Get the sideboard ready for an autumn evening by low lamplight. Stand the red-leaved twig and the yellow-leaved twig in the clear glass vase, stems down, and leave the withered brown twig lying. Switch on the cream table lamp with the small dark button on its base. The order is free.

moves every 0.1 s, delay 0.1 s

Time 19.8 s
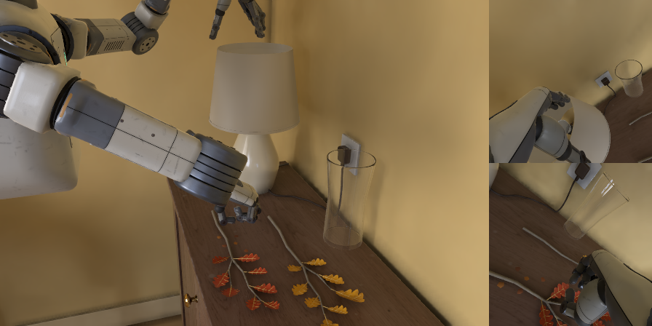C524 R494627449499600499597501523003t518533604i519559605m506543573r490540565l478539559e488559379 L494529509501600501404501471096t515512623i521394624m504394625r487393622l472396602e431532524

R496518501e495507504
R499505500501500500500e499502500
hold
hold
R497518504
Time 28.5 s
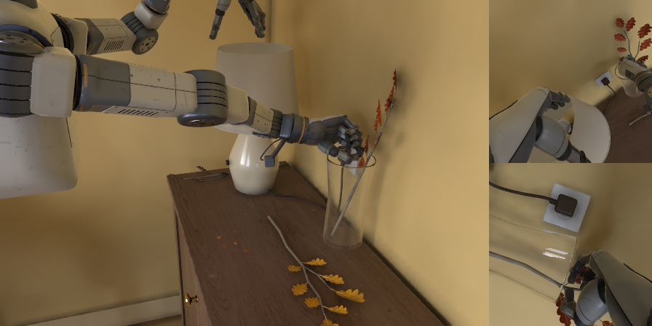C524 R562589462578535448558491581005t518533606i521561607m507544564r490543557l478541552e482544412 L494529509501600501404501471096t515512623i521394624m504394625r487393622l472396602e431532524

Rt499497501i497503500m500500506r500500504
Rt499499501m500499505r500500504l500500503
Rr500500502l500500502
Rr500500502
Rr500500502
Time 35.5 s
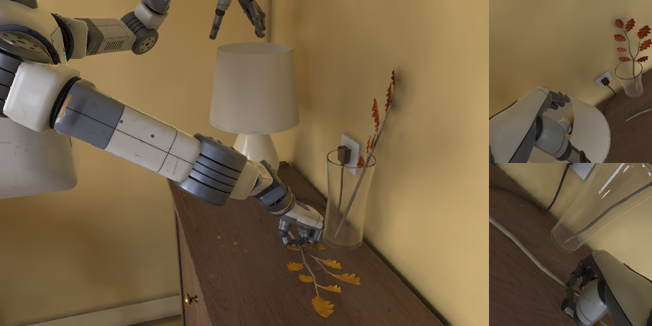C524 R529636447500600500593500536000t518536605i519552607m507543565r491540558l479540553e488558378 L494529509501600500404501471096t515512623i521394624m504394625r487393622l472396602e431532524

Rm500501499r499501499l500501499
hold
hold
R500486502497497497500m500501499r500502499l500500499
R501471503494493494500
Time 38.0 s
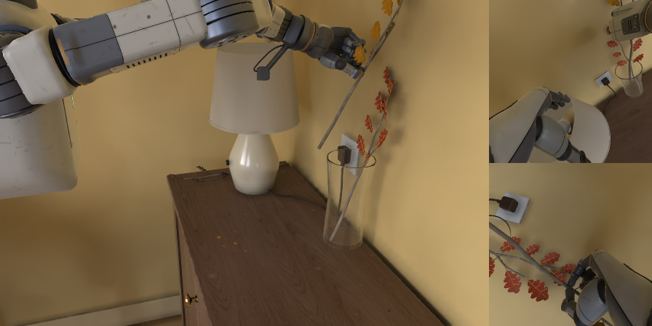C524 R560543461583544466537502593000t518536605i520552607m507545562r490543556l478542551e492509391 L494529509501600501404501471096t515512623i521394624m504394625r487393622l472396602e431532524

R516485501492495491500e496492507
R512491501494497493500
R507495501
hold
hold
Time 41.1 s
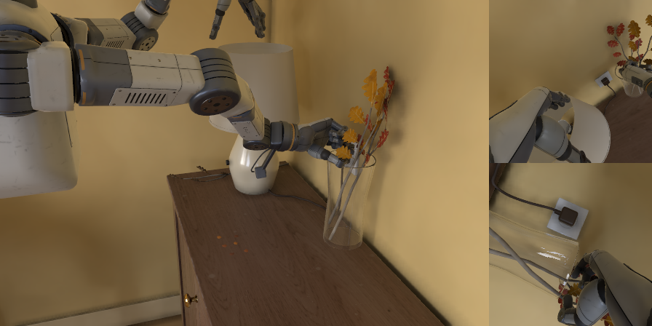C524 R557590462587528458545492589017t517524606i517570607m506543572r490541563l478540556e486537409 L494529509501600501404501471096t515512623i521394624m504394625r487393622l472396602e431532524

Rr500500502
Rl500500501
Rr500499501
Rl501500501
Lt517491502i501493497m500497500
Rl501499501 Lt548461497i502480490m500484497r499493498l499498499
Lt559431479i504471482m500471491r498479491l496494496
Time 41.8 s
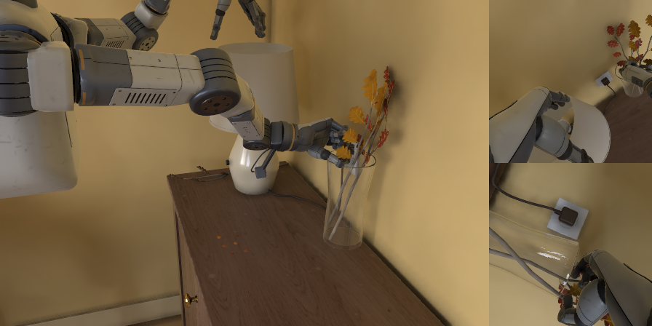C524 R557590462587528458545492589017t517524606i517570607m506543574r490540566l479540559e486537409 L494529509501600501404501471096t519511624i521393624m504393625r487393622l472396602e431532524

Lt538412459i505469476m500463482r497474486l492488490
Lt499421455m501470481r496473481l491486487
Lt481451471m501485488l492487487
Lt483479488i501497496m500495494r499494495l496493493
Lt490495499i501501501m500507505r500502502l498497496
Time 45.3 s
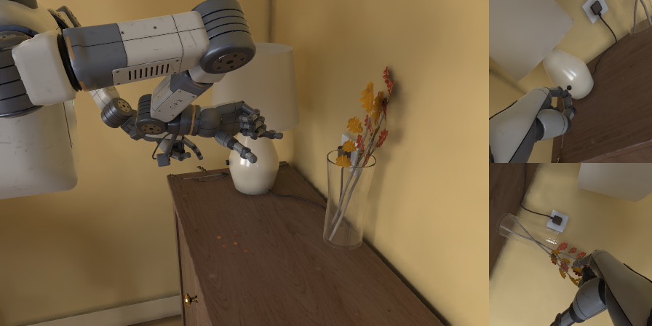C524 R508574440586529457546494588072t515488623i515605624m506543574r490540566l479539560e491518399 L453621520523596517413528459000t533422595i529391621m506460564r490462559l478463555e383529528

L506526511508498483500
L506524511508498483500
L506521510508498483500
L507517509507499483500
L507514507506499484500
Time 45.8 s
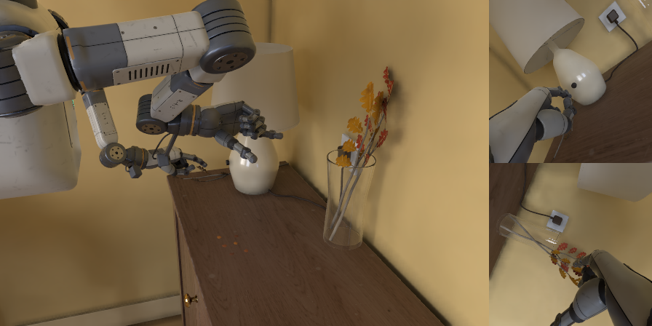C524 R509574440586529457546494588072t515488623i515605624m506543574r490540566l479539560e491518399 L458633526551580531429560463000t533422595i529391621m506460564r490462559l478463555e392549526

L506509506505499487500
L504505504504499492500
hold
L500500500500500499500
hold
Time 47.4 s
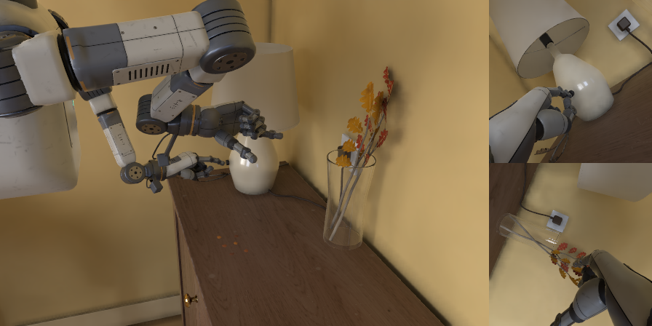C524 R508574440586529457546494588072t515488623i515605624m506543574r490540566l479539560e491518399 L472636531564568536441573467000t533422595i529391621m506460564r490462559l478463555e400562520

L506500502
Li501499500
hold
L504501502
L502501501i502496499
L492501498i502495499
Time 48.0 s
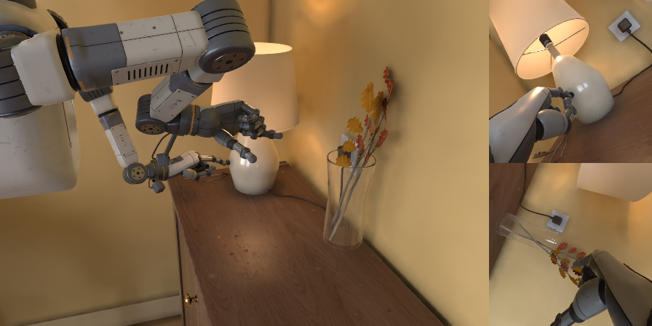C524 R508574440586529457546494588072t515488623i515605624m506543574r490540566l479539560e491518399 L474635531565567536442574467000t533422595i528393622m506460564r490462559l478463555e400563520

L479499494i502494498
L464495489i501497499
L458492487i500501500
L463492489
L473494492i499502500
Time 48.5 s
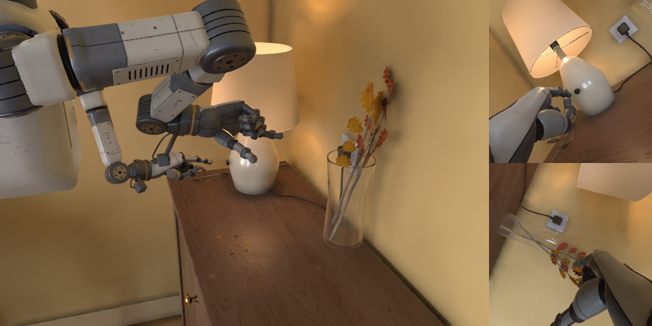C524 R508574440586529457546494588072t515488623i515605624m506543574r490540566l479539560e491518399 L460634527564568536441573467000t533422595i530388621m506460564r490462559l478463555e394559522

L485497495
hold
hold
hold
hold
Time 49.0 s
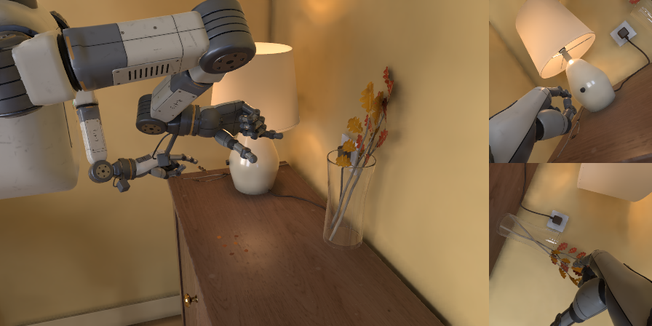C524 R509574440586529457546494588072t515488623i515605624m506543574r490540566l479539560e491518399 L453632525564568536441573467000t533422595i529390621m506460564r490462559l478463555e391558522

hold
hold
hold
hold
hold
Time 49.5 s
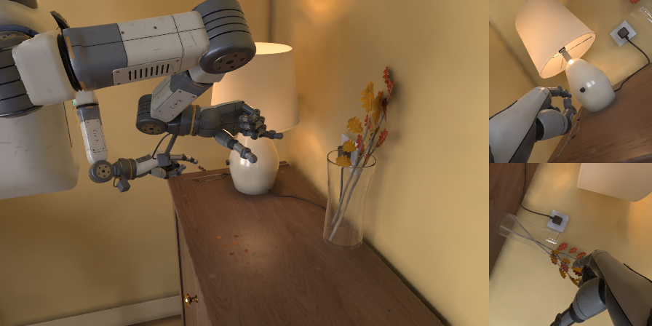C524 R508574440586529457546494588072t515488623i515605624m506543574r490540566l479539560e491518399 L453632525564568536441573466000t533422595i529390621m506460564r490462559l478463555e391558522

done
